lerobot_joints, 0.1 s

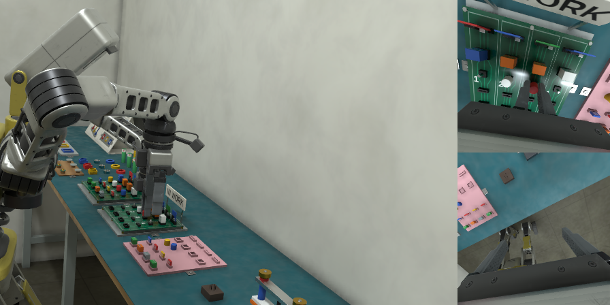R joints -14 131 34 123 -49 81 -133, 321 -243 283, 0 0 -100, 0 -100 0, 110. L joints 99 67 -117 111 -94 72 -122, 392 315 44, 0 0 -100, 24 -97 0, 16. Torso joints 380. Base. Camera 133 -1406 695, 28 93 -24, 96 -26 12
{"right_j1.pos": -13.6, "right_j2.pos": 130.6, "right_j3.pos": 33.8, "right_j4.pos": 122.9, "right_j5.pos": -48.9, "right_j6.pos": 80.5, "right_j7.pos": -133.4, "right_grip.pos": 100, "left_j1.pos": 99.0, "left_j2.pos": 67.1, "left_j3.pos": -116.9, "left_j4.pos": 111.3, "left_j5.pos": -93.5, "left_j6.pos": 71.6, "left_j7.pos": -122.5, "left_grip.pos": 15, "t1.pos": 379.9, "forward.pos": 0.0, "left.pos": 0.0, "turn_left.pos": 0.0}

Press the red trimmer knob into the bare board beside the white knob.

{"right_j1.pos": -13.7, "right_j2.pos": 130.7, "right_j3.pos": 33.9, "right_j4.pos": 122.9, "right_j5.pos": -48.9, "right_j6.pos": 80.5, "right_j7.pos": -133.4, "right_grip.pos": 100, "left_j1.pos": 98.2, "left_j2.pos": 66.9, "left_j3.pos": -117.1, "left_j4.pos": 111.0, "left_j5.pos": -94.1, "left_j6.pos": 70.7, "left_j7.pos": -122.3, "left_grip.pos": 0, "t1.pos": 379.9, "forward.pos": -0.1, "left.pos": 0.0, "turn_left.pos": 0.0}
